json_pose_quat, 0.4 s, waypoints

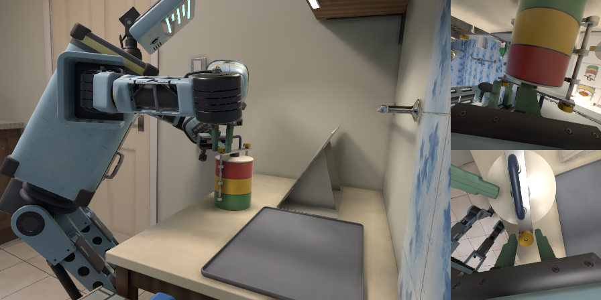R 391 -179 202, -1 0 -100, 74 -67 -1, 34. L 422 -87 177, 22 -95 -23, 97 23 0, 0. Base. Camera 192 -1082 346, 23 96 -16, 97 -22 4
{"right": {"position": [0.391, -0.179, 0.202], "rotation": [0.002, -0.913, -0.408, 0.004], "gripper": 0.034}, "left": {"position": [0.422, -0.087, 0.177], "rotation": [0.487, 0.488, 0.614, -0.384], "gripper": 0.000}, "base": [0.000, 0.000, 0.000]}

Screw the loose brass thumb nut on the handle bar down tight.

{"right": {"position": [0.392, -0.179, 0.202], "rotation": [0.001, -0.938, -0.345, 0.004], "gripper": 0.000}, "left": {"position": [0.423, -0.086, 0.168], "rotation": [0.478, 0.490, 0.623, -0.378]}}
